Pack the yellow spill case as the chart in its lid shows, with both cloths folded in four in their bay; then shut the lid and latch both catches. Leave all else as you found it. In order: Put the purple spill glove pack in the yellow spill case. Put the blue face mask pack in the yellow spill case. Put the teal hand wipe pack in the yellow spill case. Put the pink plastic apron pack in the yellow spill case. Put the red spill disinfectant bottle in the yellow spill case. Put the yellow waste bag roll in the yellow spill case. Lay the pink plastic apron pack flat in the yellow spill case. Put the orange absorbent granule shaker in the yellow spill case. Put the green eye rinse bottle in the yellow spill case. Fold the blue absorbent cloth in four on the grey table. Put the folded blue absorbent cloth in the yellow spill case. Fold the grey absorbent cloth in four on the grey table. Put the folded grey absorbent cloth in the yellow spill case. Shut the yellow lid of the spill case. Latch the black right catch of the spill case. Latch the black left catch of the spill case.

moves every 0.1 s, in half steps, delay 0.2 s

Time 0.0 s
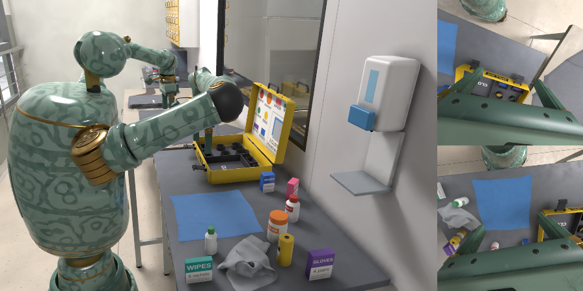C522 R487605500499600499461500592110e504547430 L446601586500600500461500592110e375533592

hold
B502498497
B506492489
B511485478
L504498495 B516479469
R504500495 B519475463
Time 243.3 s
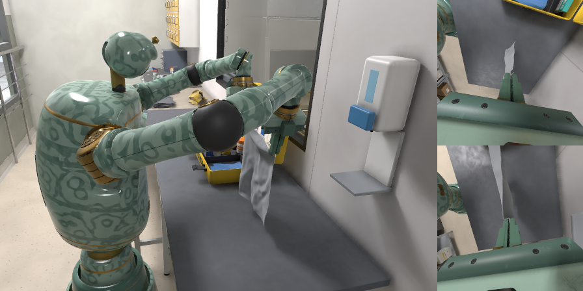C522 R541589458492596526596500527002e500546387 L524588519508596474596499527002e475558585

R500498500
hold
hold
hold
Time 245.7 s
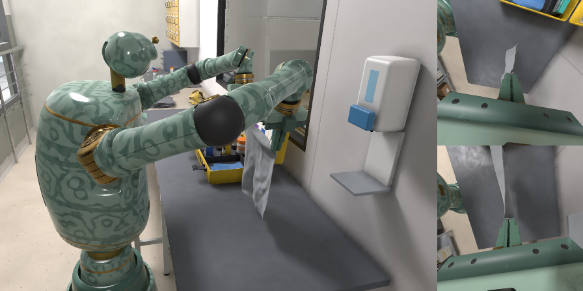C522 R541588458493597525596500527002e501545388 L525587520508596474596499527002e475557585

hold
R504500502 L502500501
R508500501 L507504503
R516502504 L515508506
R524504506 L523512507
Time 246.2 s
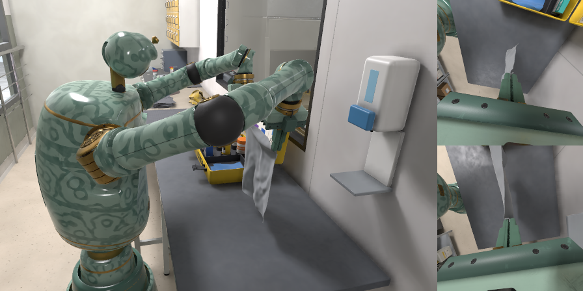C522 R542588459493597525596500527002e501545389 L525587520508596474596499527002e475557585

R532506507 L528516510502500501500
R536506507 L530518511
R536506507 L532518511
R536506508499502497500 L534518512
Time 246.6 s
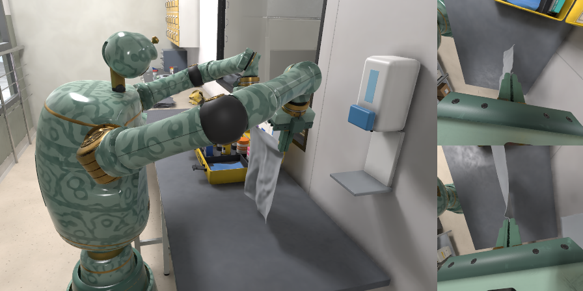C522 R548589460492597525596501528002e503546393 L530590522507597475596500527002e477559584

R536506508 L532518511
R536508507 L532516511
R534508506 L532516511
R528508505 L530518511502502501500
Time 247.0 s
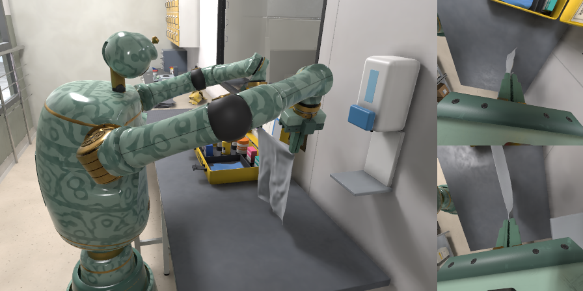C522 R555590462493597524596500527002e506547399 L537594524507597475596500527002e479562581

R514512502 L522518509
R501518498 L511520505
R491518496 L499520502
R486520496 L489520500
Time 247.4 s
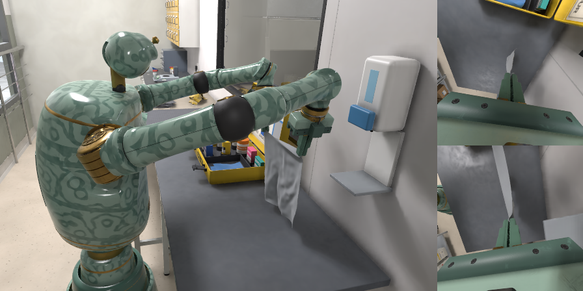C522 R561594463493597525596500527002e508549405 L544598527506597475597501526002e482565578

R481522494 L484522497
R477522493 L480522496
R473520491 L474520494
R468520489e490500468 L468520493
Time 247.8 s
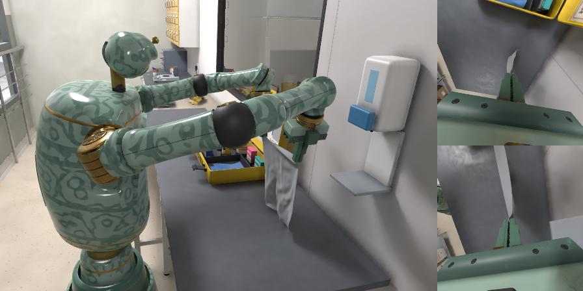C522 R558598462494597525596499527002e508551401 L542603526506597475596500526002e482568579

R465522490 L466522492
R465520490 L464522492
R467522491 L464522492
R465522490 L464522492
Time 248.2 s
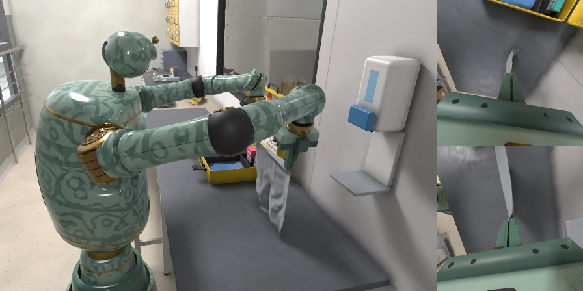C522 R551603460494597525596499527002e506552394 L536608524507597475596500526002e479571583

R465520490 L464520492
R465520490 L464520492
R465522490 L463522491
R465522490 L462524493
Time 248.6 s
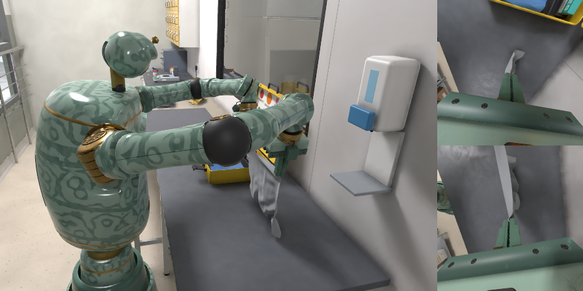C522 R545608458494597525596499527002e504554388 L529613522507597476596500527002e477574587

R463522489 L462524493
R462522488 L461524490
R462524488 L461522490500500500500
R462524488 L459522489
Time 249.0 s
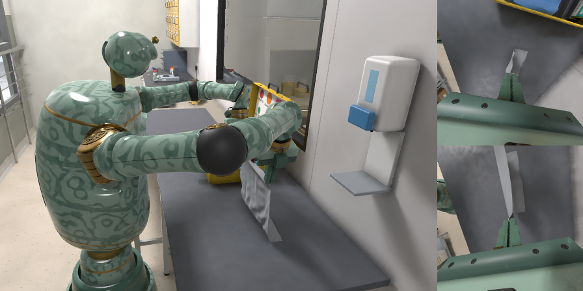C522 R538613457494597525596499527002e502556382 L522618521507597475596500527002e474576590

R462524488 L461524490
R463522489 L461524490
R463522489 L461522490
R463522491 L461524490
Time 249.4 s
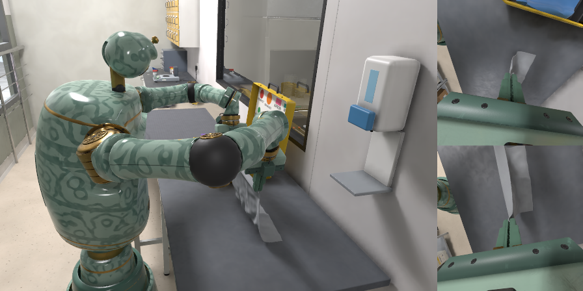C522 R529619454494597525596499527002e500559377 L513624518507597475596500527002e472579592

R461524490 L460524492
R462524488 L460522492
R463522489 L461522490
R465520490 L463522489
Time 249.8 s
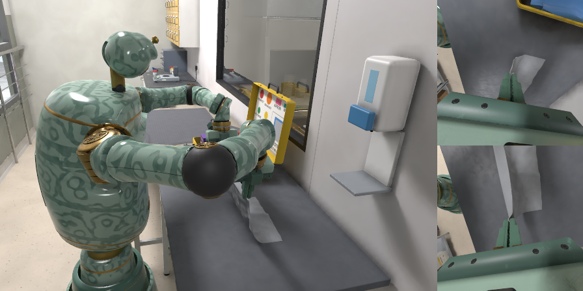C522 R521624452494597524596499527002e497562372 L505629516507597476596500527002e470582594

R465518490 L463520491
R465518490 L463518491
R463516489 L463516491
R465516490e488502486 L464516492
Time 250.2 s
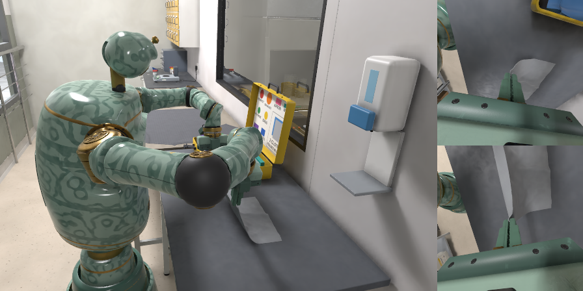C522 R514628450494597524596499527002e495564368 L497634514507597476596500527002e469584595

R464516492 L463518491
R465516490 L463518491
R465518490 L463516491
R465516490 L463516491
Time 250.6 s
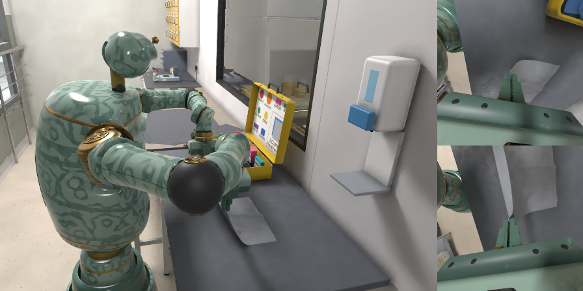C522 R507632448494597524596499527002e492566365 L490638512507597476596500527002e469586595

R467514491 L467514491
R473512493 L473512493
R481510494 L480510496
R489506495 L488506497
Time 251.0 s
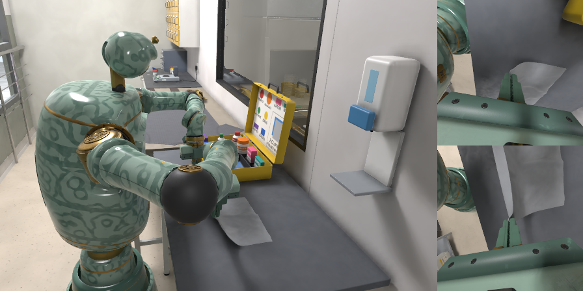C522 R499636446494597524596499527002e490568362 L482642510507597476596500527002e469589595

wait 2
R500498500
R500498500500500500500
hold
R502498501
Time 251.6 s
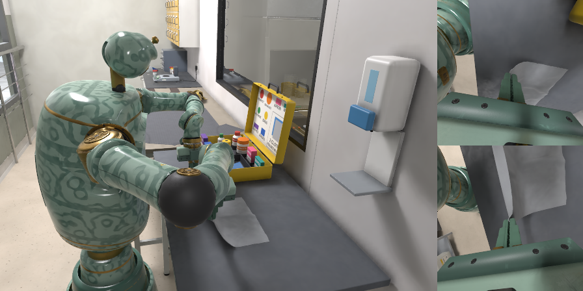C522 R497637445494597524596500527002e489569361 L480643509507597476596500527002e469590594

R506498502 L504498502
R512498503 L511498505
R517498505 L517498505498500499500
R521498507 L523498507
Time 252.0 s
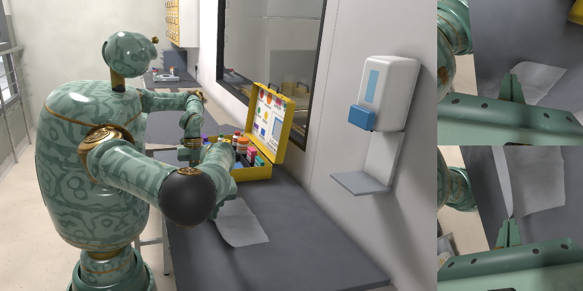C522 R498637445494597524596500527002e489569362 L481643509507597476596500527002e469590594

R526496506502500501500 L525498508
R527496507 L526498506
R526498506 L526498506
R527498507 L527500507
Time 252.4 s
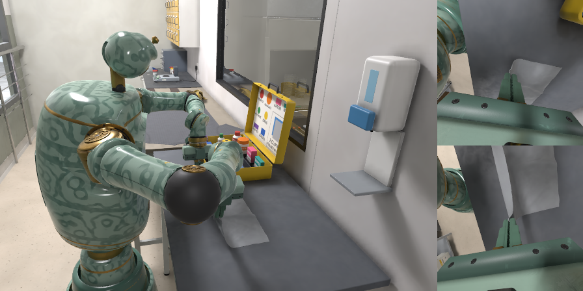C522 R503636447493596525596500527002e491569363 L486642511507597475596500527002e468590595

R527500507 L526500506
R527508507 L524506506
R529516508e515498517 L523512507
R531522509 L523516507
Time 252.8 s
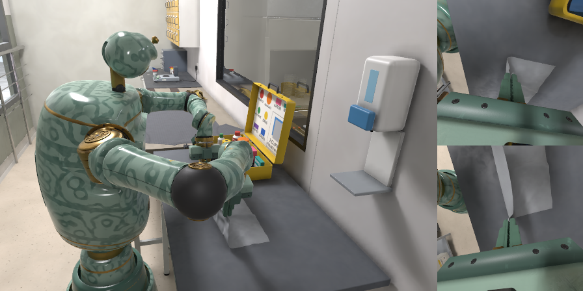C522 R509637449493596525596500527002e494568366 L492643512507597475596500527002e468590595

R532524507 L523518507
R530524506 L524518506
R529522508 L524516506
R531522509 L523516507
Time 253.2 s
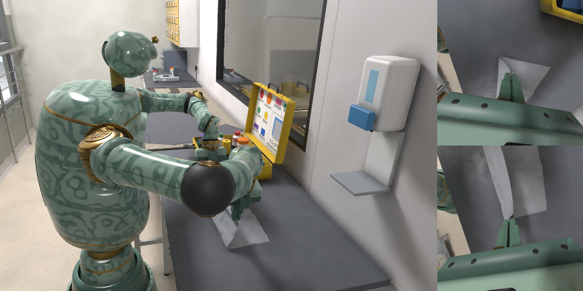C522 R515641450493596525596500527002e497569370 L496646513507596475596500527002e468592595

R531524509 L521518507
R529524508 L522518505
R530524506 L521518507
R530524506 L521516507e500518496
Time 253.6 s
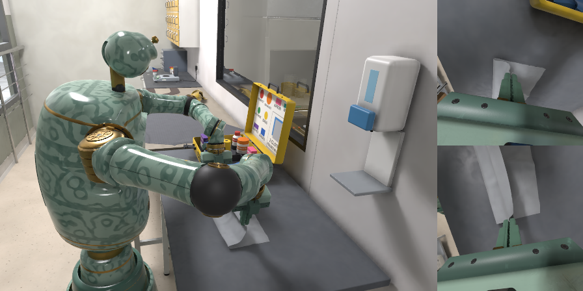C522 R523647452492596525596501527002e500572374 L502650515507596475596500527002e468594594

R527524507 L521516507
R526524506 L519518506
R526524506 L519518506
R526524506 L519518506
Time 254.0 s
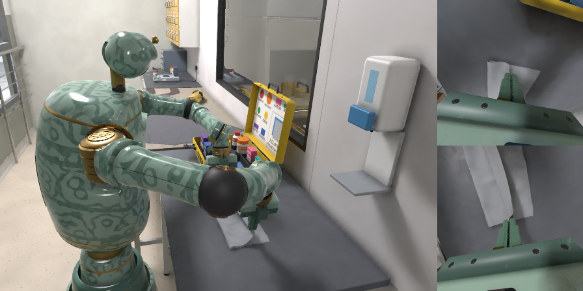C522 R529653454492596525596500527002e503575378 L507654516507596475596500527002e468598593

R526524506 L519520506
R526524506 L517518505
R524524506 L515516506
R516520503 L511516505
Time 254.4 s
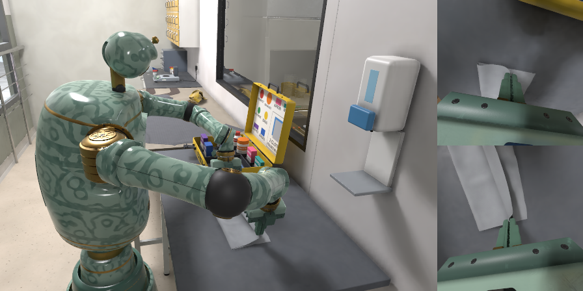C522 R535658456492596526596500527002e506578382 L512659517507596474596500527002e469600592

R510516502 L507514503
R506514500 L504510502
R504512500 L502508501
R503508499 L501506503
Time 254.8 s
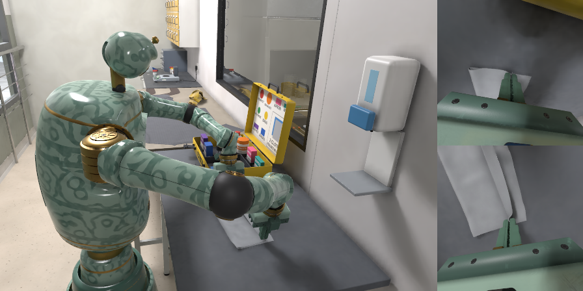C522 R538663457493596526596500527002e507581385 L514662518507596474596500527002e469602591

R501506498 L499504502
hold
L500500500
hold
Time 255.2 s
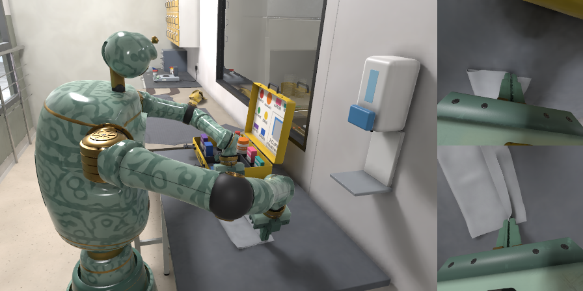C522 R539664457493596526596500527002e507582386 L514663518507596474596500527002e469603590

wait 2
R503504499 L502500501500500500510
R504504500 L504500502502500501506
R504504500498500499500 L506500502502502501511
R504504500 L506498502
R506504500498500499500 L506498500500500500508
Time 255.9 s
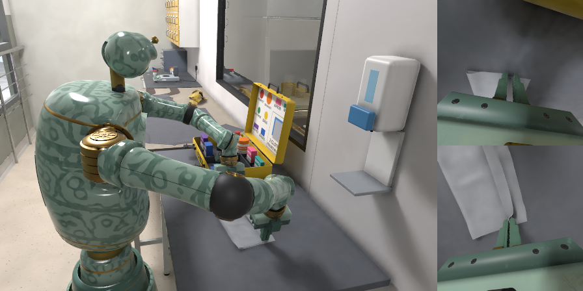C522 R539664457493596526596500527002e508583386 L515664518507597475596500527011e469603590

R506502500 L506498500
R506502500498500499500 L508498501500500500504
R506504500 L507500503
R506504502 L507500503
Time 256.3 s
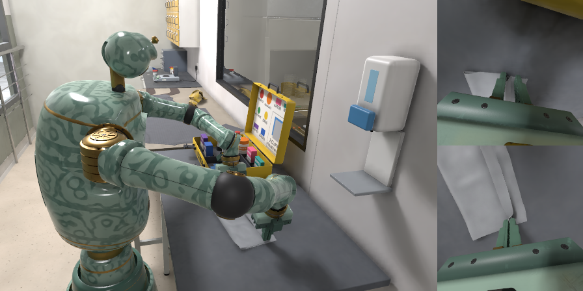C522 R540664457493597525596500527002e508582387 L516663518507597475596500527019e470603589

R506502502 L508498501
R507502503 L510498502500500500503
R508504501 L510500502
R507504503 L510500502
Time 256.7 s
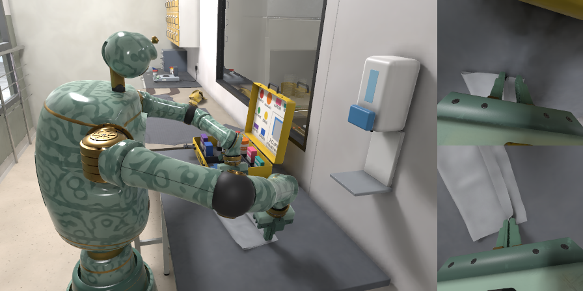C522 R542664457493597525596500527002e509583388 L518663519506597475596500526023e470603589

R507502503 L510498502
R509502504 L511498505
R507502503 L509500504
R506502502 L508500501
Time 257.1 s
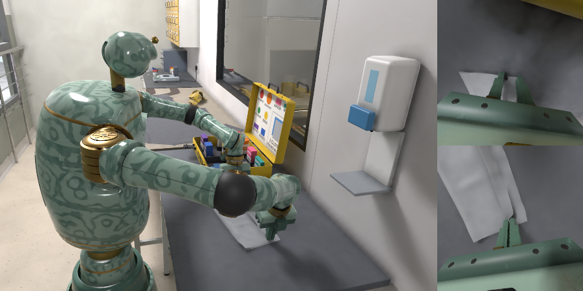C522 R544664458493597525596500527002e509583390 L520663520506597475596500526026e471603588

R504502502 L506500500
R504502502
hold
L500498500
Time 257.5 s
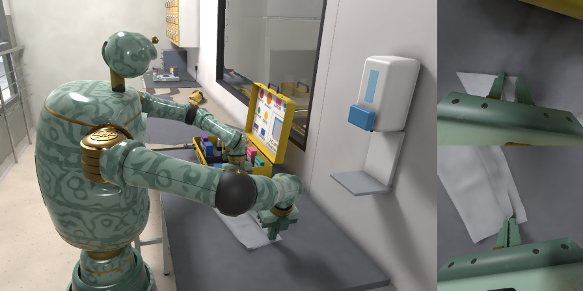C522 R545664458493597525596500527002e510583391 L522663520506597475596500527026e471603588

hold
hold
R500502500498500499510
R500502500498500499508 L500498500
R502500501 L499496502
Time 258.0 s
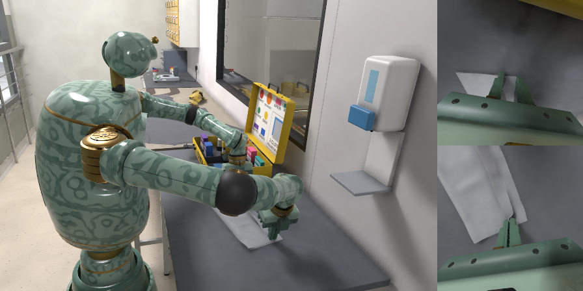C522 R546664459493597525596500527002e510583391 L522663520506597475596500526026e471603588

R504498502500500500506 L497492501
R506496502 L497490503
R506496502502500501506 L498488504
R506492500 L498486504
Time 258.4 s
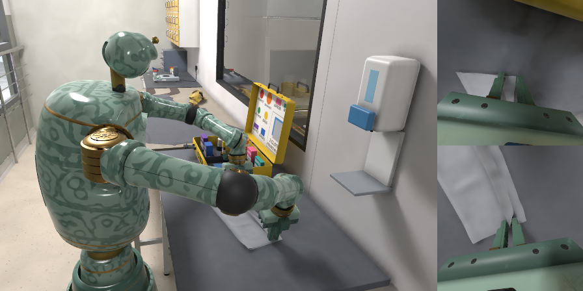C522 R546665459493597524596500527017e510583392 L522663520506597475596500526026e471602588

R504486500500500500504 L497482503501500498503
R503478499 L496478505
R501472498 L496474505
R500468494 L496468505
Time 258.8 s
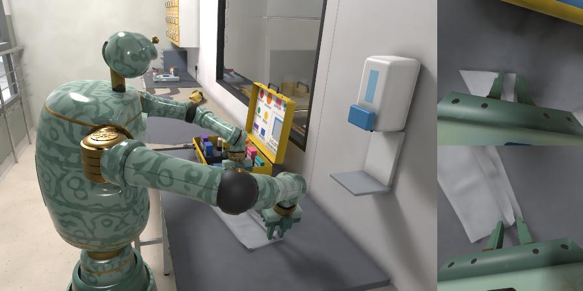C522 R548663459493597525596500527027e510583392 L522660521507597475596500526026e471600589

R500462494500500500504 L494464504
R500458494 L494464504
R499458493 L494464504499500502504
R500460494 L494464504
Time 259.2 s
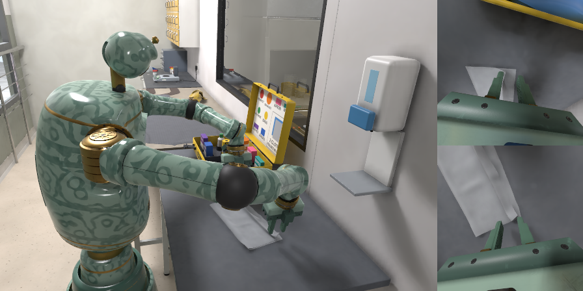C522 R548656458493597524596500527031e510579391 L521653522508597475596499526029e471597591

R501460492500500500504 L494464504
R500462494 L496466505
R500466496 L496470505
R499478497 L497478503
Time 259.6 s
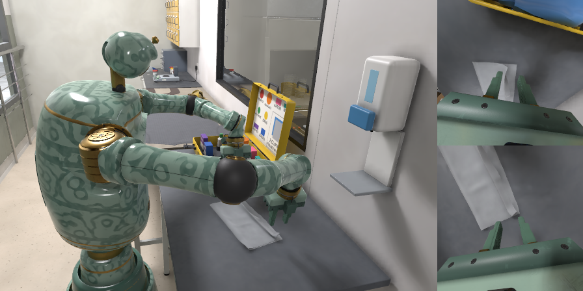C522 R548648457493597524596500527035e509574388 L520646523507597475596500526033e470592593

R499486497 L497488501
hold
hold
hold
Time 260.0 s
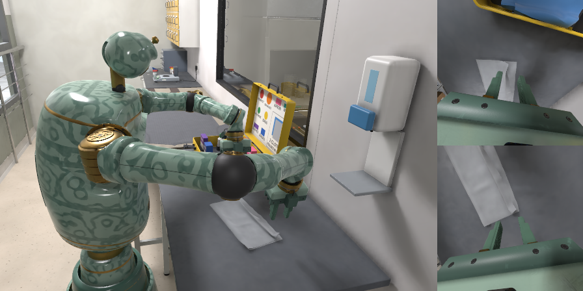C522 R549642456493597524596500527035e508572387 L519641524507597475596500526033e470590593

L499502497500500500503
L500506494500500500504
L501514487
L501522481
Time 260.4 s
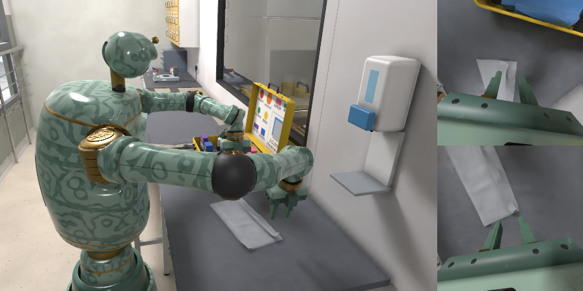C522 R549642456493597524596500527035e508572387 L519641524507597475596500526037e470590593

L501528477
L501532472501498498503
L501532472
L500532474
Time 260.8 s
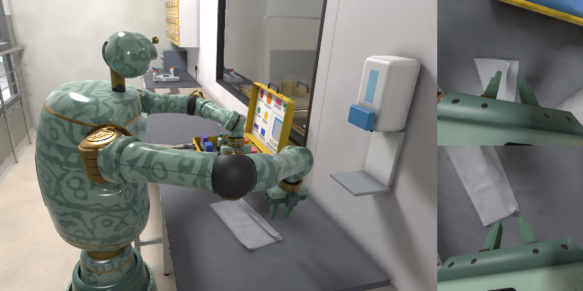C522 R549642456493597524596500527035e508572387 L520645520506597475596500526037e472592591

L501530477
L501530481
L503528484
L499526487500500500503
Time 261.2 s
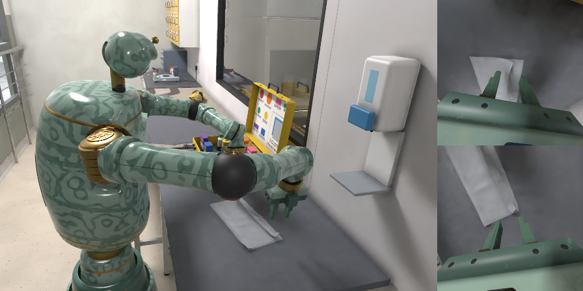C522 R549642456493597524596500527035e508572387 L521653514507597476596500527040e475597586

L499524493
L498522495
L499520497
L499516497
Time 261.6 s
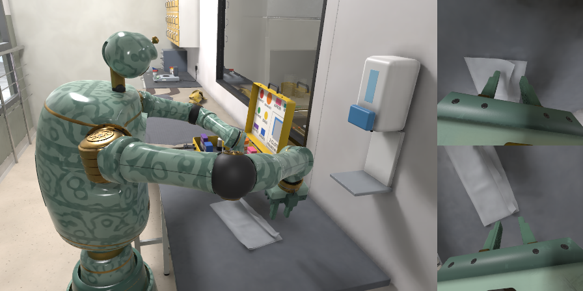C522 R549642456493597524596500527035e508572387 L521659512507597476596500527043e475600584

L499512497
L498506499
hold
L500500500
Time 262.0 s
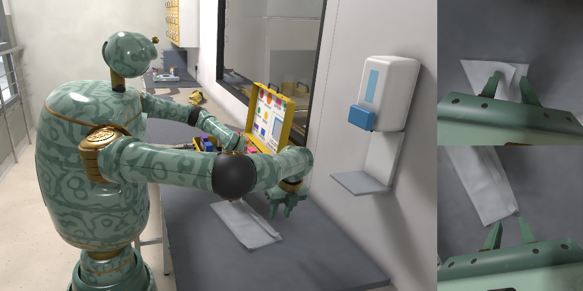C522 R549642456493597524596500527035e508572387 L521663511507597476596500527043e475603583

hold
hold
L498498499498500499494
hold
L499498502500500500500
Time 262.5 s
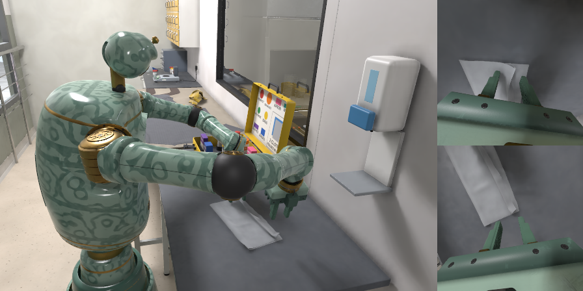C522 R549642456493597524596500527035e508572387 L521663511507597476596500527043e475603583

hold
hold
L498500499500500500496
hold
L498500499500500500495
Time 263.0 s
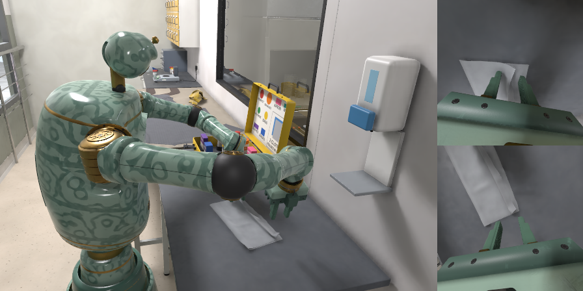C522 R549642456493597524596500527035e508572387 L521663511507597475596500527037e475603583

hold
L500498500500500500495
hold
hold
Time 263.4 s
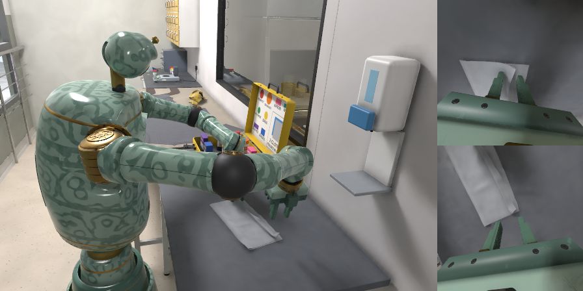C522 R549642456493597524596500527035e508572387 L521663511507597475596500527028e475603583

L498500499500500500496
hold
L498498499500500500495
L500498500
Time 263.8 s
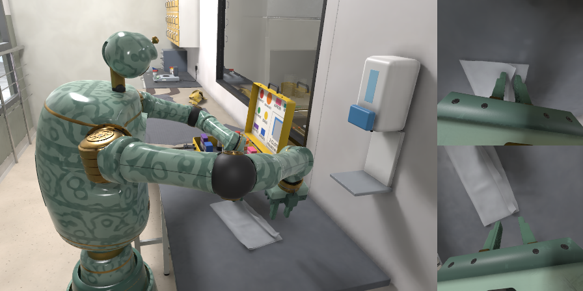C522 R549642456493597524596500527035e508572387 L521663511507597475596500527019e475603583

hold
hold
L498500499500500500496
hold
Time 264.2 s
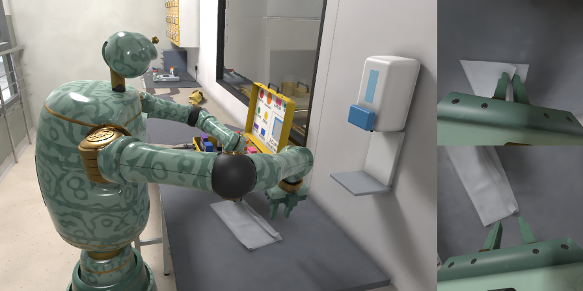C522 R549642456493597524596500527035e508572387 L521663511507597475596500527014e475603583

hold
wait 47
L499498502500500500497
hold
hold
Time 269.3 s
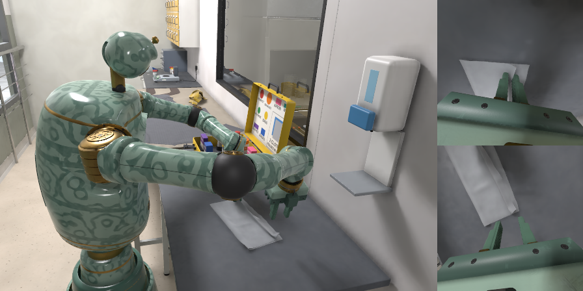C522 R549642456493597524596500527035e508572387 L521663511507597475596500527010e475603583

hold
L498500499501500498495
hold
L498500499500500500500
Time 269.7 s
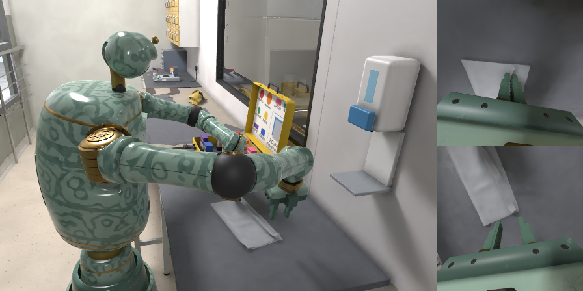C522 R549642456493597524596500527035e508572387 L521663511507597475596500527003e475603583

hold
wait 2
L500498500
L498496499501500498500
L498494499500500494500
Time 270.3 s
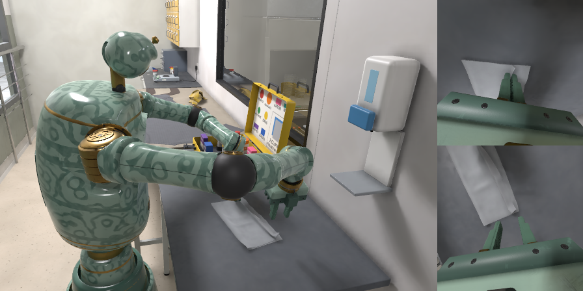C522 R549642456493597524596500527035e508572387 L521663511507597475596500527003e475603583

L498490499502500490500
L498488499502500490500
L496488498503500488500
L496490498504500486500
